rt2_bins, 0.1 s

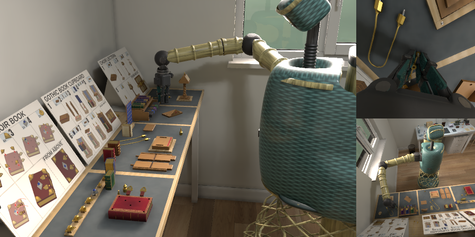R 828 -393 20, 1 1 -100, -87 49 0, 13. Base. Camera -57 1329 658, 39 -85 -36, -91 -42 -1

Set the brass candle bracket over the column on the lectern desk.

0 128 128 130 128 128 128 237 128 128 128
